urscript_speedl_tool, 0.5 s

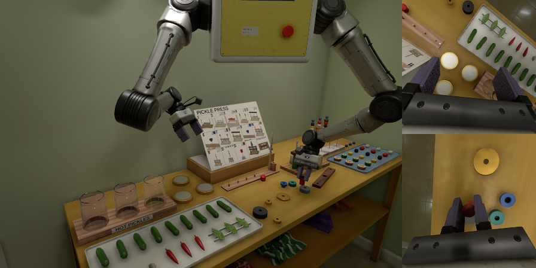R 443 515 983, -31 87 -38, -78 0 63, 20. L -35 315 966, 52 79 -32, -50 -2 -86, 94. Base. Camera 594, 0 31 95, 100 0 0

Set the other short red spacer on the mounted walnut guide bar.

speedl(in_tool([-0.034, 0.068, -0.219, 0.09, 0.00, -0.14]), a=5) # right
rq_move(255) # right
speedl(in_tool([0.000, 0.000, 0.000, 0.00, 0.00, 0.00]), a=5) # left
rq_move(0) # left
set_base([0.000, 0.000, 0.000])
